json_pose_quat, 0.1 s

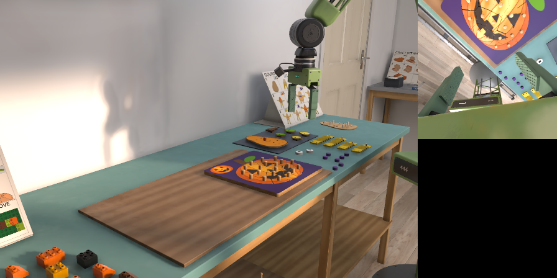R 577 -103 229, 0 0 -100, 10 -99 0, 104. Base. Camera 1195 1026 497, -26 -93 -28, -96 27 0
{"arm": {"position": [0.577, -0.103, 0.229], "rotation": [0.001, -0.999, -0.051, 0.000], "gripper": 0.104}, "base": [0.000, 0.000, 0.000]}

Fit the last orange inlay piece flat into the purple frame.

{"done": true}
